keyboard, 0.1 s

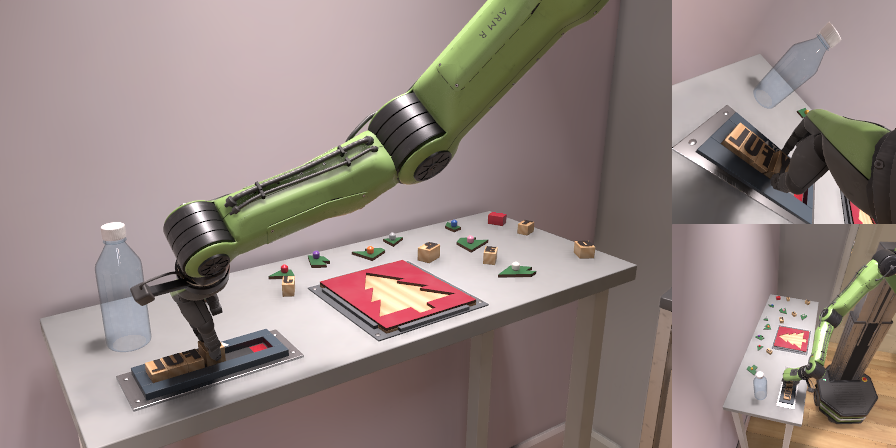R -189 451 808, 18 98 11, -48 -1 87, 18, tips 14 22 124, 15 67 126, 7 45 63, -10 43 56. Base. Camera 491, -1 33 94, 100 3 0

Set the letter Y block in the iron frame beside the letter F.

> f1 x15
